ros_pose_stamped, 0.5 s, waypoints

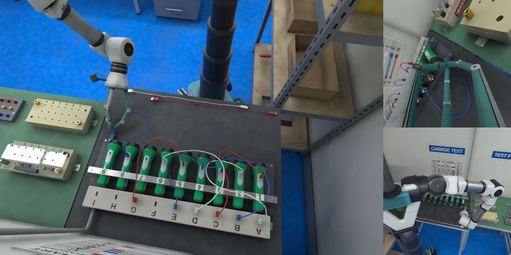R 224 -568 838, 70 -47 -53, -44 30 -85, 0, tips 0 -3 198, 5 3 199, -5 3 199. Base. Camera 668 -429 1594, -39 17 -91, 40 92 0
pose: {position: {x: 0.2237, y: -0.5677, z: 0.8375}, orientation: {x: -0.410, y: 0.772, z: -0.428, w: 0.228}}
gripper: {position: 0.0000}
thumb: {thumb_x: 0.0000, thumb_y: -0.0035, thumb_z: 0.1981}
index: {index_x: 0.0053, index_y: 0.0029, index_z: 0.1993}
middle: {middle_x: -0.0055, middle_y: 0.0027, middle_z: 0.1993}
base: {forward: 0.0000, left: 0.0000, turn_left: 0.000}

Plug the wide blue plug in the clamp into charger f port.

pose: {position: {x: 0.2489, y: -0.5749, z: 0.8315}, orientation: {x: -0.342, y: 0.804, z: -0.448, w: 0.188}}
thumb: {thumb_x: 0.0000, thumb_y: -0.0024, thumb_z: 0.1980}
index: {index_x: 0.0011, index_y: 0.0009, index_z: 0.1971}
middle: {middle_x: -0.0013, middle_y: 0.0006, middle_z: 0.1971}
base: {forward: 0.0001, left: 0.0000, turn_left: 0.000}
